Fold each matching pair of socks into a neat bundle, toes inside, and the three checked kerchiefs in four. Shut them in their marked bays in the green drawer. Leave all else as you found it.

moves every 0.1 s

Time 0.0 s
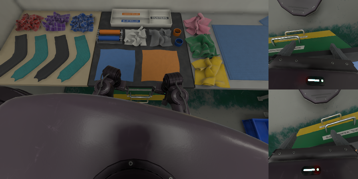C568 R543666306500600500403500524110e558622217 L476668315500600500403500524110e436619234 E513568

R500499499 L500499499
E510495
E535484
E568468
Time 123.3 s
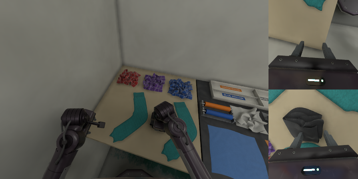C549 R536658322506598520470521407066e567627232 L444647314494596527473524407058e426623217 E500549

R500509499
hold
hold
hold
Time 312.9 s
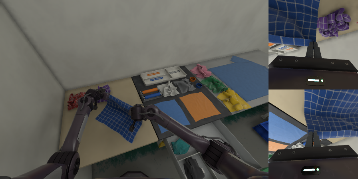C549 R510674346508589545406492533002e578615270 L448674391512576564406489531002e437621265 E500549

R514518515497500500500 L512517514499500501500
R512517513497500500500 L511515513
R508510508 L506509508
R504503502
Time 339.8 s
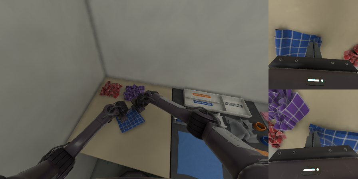C549 R501692370476591533554541426002e564599293 L474692349484596522443473578003e432621265 E500549

R501499498
hold
hold
hold
R501502499 L500502498499500499500
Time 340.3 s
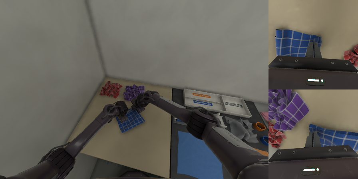C549 R501692370476591533554541426002e564599293 L474692349484596522443473578003e432621265 E500549

R500504499501500501500 L501505497497500498500
R500506500 L502507497496500498500
R500505500 L502506497497500498500
R500502499501500500500
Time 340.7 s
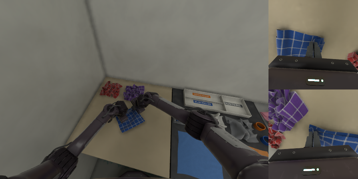C549 R501695370475591534553542426002e562600293 L475695348487598518443478579003e435621265 E500549

L499501498499500499500
R501499499
hold
L500499499
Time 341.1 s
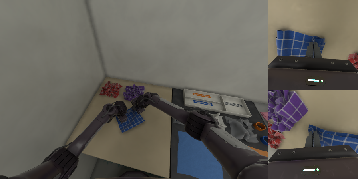C549 R501695370475591534553542427002e562600293 L475695348488598517442479579003e435621265 E500549

R500499499500500500526 L500499499500500500525
hold
hold
R501499499
hold
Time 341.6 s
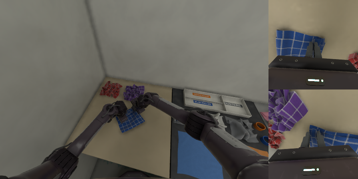C549 R501695370475591534553542427028e562600293 L475695348488598517443480579009e435621265 E500549

hold
hold
hold
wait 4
R501498498 L501499499
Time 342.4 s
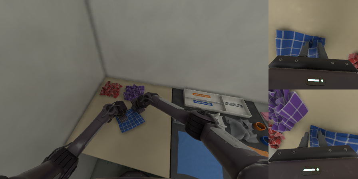C549 R501695370475591534553542427028e562600293 L475695348488598517442480579028e435621265 E500549

hold
hold
hold
hold
R497497504 L497499504
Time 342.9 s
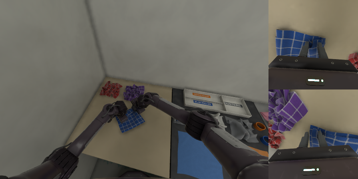C549 R501695370475591534553542427028e563600293 L475695348488598517442480579028e435621265 E500549

R494496508501500500500 L494499509
R492496509502500501500 L492499511
R494498508503500502500 L492499511
R494498508504500503500 L493499510
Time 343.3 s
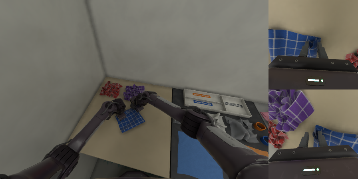C549 R498694374474589536553545428028e558599294 L472695353488598516442480579028e436620268 E500549

R495498508504500503500 L494499510
R495498508504500503500 L493499510
R495496507504500503500 L493498510
R498491503 L495492506
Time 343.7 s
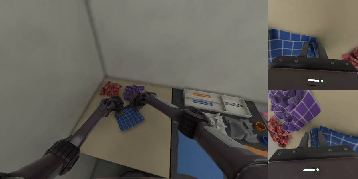C549 R496694379470586541551551430028e555599294 L469695358488598517442480579028e436618272 E500549

R500485499 L498486501
R502482497 L500483499
R501482497 L501483499
R502482497 L501483499
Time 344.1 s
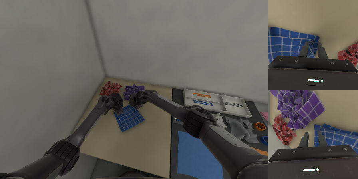C549 R496687378470586542550552431028e561598294 L468689358488598517443480579028e436618271 E500549

R502483498 L499484500
R500490498 L499490500
hold
R500499498
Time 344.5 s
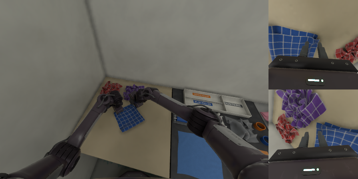C549 R496683378470586542550552431028e564597294 L468685359488598517443480579028e437619270 E500549

hold
hold
R501499497 L501499498 B501500500
R501499496 L502499496 B502500501
R502499495 L503499495 B504500502
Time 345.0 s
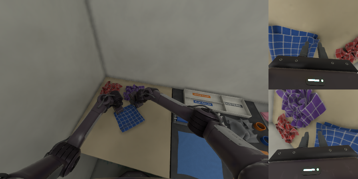C549 R496683378470586542550552431028e565598294 L468684358488598517442479579028e437619270 E500549

R504500493500501500500 L503499494 B505500503
R505500492 L503500493500501500500 B507500504
R505499491500501500500 L504500491 B509499505
R506499489500501500500 L504499490500501500500 B510499505
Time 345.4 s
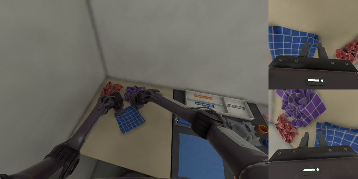C549 R498683375470586542550551430028e569599293 L470685356488598517443480580028e437620268 E500549

R506500488500501500500 L505499490500502501500 B511499506
R507499487500502500500 L506499488 B512500507
R506498486 L506499487500501500500 B513500507
R508499485500501500500e513500496 L506500486500502499500 B513499507
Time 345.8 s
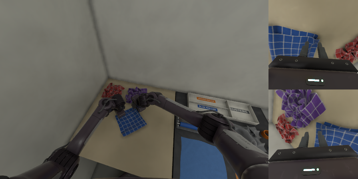C549 R501683369471586542548551429028e575600290 L472684351488598517445479581028e436621265 E500549

R508499484500502500500 L506500486 B514499508
R508499483 L507499485500501500500 B515499509
R508500482500501500500 L507499484500502500500 B516500509
R508500483500502500500 L506500484 B517499509
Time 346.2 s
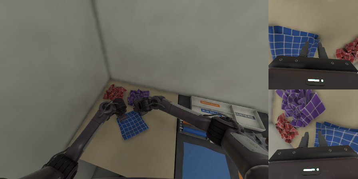C549 R504683363472586543546552428028e582601287 L475684345489598518447479582028e435623260 E500549

R508500483500502500500 L506500484500502500500 B517499509
R507499482500502500500 L507499485500502500500 B516499509
R508499481 L507499484500502500500 B516500509
R507499482500502500500 L506499483 B516500509
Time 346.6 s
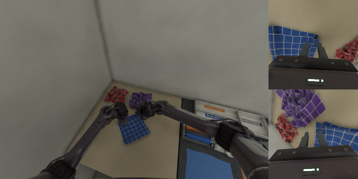C549 R507683355473586544544552427028e588602282 L478684338490598518450479584028e434624255 E500549

R507500483 L506500484500501500500 B516499508
R506500484500501500500 L505500486500502500500 B515499508
R507500484500502500500 L505500486 B514499508
R506500484 L505499486500502500500 B513499508
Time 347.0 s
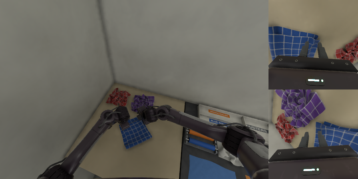C549 R510683348474586544542551425028e593602278 L480685332490598518451479585028e433625252 E500549

R505499486501501500500 L505499487 B513499507
R504499487500501500500 L504499489500501500500 B512500506
R504499488500501500500 L503499490500501500500 B510500505
R504499491 L502500490 B509500505
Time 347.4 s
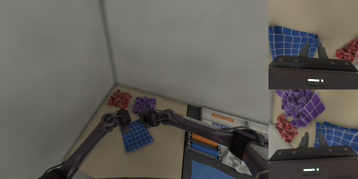C549 R513683343475586545541552425028e597602275 L482684327490598518453479586028e432626249 E500549

R503499491500501500500 L502500491500501500500 B508499504
R502499492 L502499494 B506499503
R501500494 L502499495 B504500503
R501500496 B503500502
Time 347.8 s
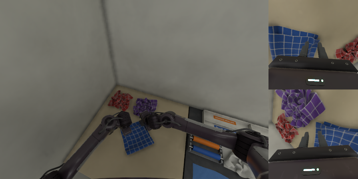C549 R514683340475586545540552424028e598602274 L483684324490598518454479586028e431626248 E500549

R500499497 L499500497
hold
hold
R500500499499500500500 L500500500500500500508
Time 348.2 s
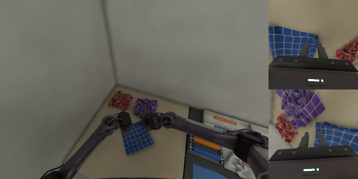C549 R514683340476586545540552424028e599602274 L483685324490598518454479586028e431626248 E500549

R500503501494502497500 L499502503497502499500
R500507504489504495500 L499505505495504498500
R500508505486504494500 L499507506494504497500
R500508503485504493500 L498506507494504497500
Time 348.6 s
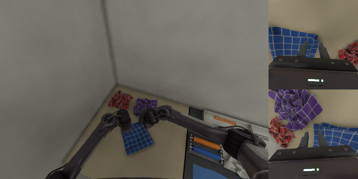C549 R514686341482593533540538416028e591604278 L483687326494599512457486589036e436626249 E500549

R500507502486505493500 L499505506494505497500
R501507502486505493500 L499505506494505497500
R501507502486504494500 L499506506494504498500
R500507502486504494500 L499506506494504498500
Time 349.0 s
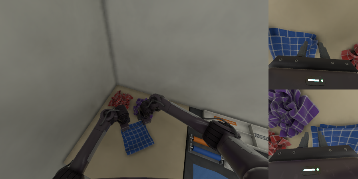C549 R515689342493599513536515408028e577604286 L483690329498600503463497593036e444626252 E500549

R500507502486505493500 L499505506494505497500
R500505502487504494500 L499505505494504497500
R500502500492502496500
R501500499497501498500 L500500500499501500500
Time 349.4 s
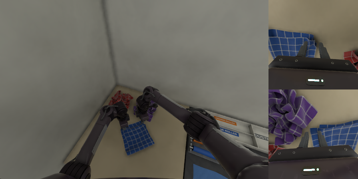C549 R515692343501600495531495405028e562600292 L483692331502600495468505595036e449625256 E500549

hold
hold
R501502499500498500500 L501501499501498500500
R500504500500496500500 L500504499501496500500
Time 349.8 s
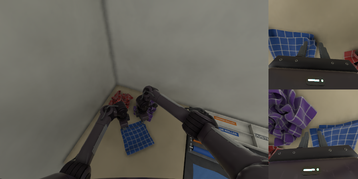C549 R515692343502600495532494405028e560600293 L483692332501600495468505595036e448625257 E500549

R499505501500496500500 L500506499500496500500
R499505501501496500500 L500506499500496500500
R500506499 L500506499
R501508498 L500508498
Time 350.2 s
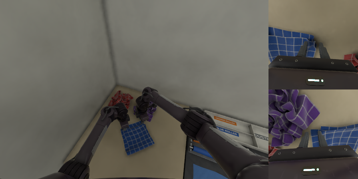C549 R515695344502600495537495407028e559600293 L483695332502600495463505593036e447625257 E500549

R500509499 L500509499
R500509499 L500509499
R500505499 L500505499
L500501499
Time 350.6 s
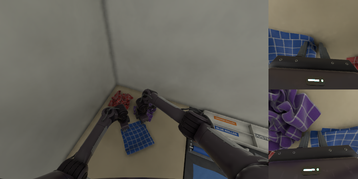C549 R515699344502600496537495407028e557600293 L483699332502600495463505593036e446624258 E500549

hold
hold
R501500498500500500497 L500500499500500500497
hold
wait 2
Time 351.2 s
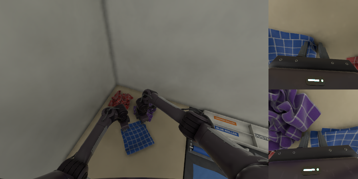C549 R515699344502600496537495407028e557600293 L483699332502600495463505593033e446624258 E500549

L500500499500500500497
R500500498500500500497
L500500499500500500497
R500500499500500500497
